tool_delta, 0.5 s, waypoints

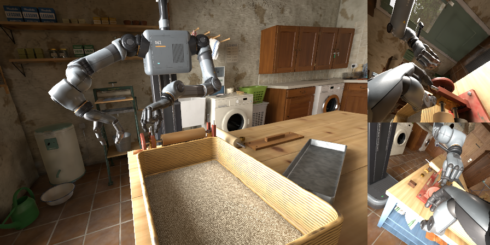R -306 230 615, 1 100 -1, 93 0 37, 34, tips 17 22 124, 26 72 125, 6 72 125, -15 72 121. L -149 210 664, -8 90 -42, 79 31 53, 13, tips 17 -25 124, 25 -67 125, 6 -44 75, -13 -40 67. Base. Camera 1163, -2 28 96, 100 6 0

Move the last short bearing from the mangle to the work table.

R500500500500500500501t500500500i501500500r500500500 L512511534500501500501t500500500i500500500m500500500r500500500 B500500500
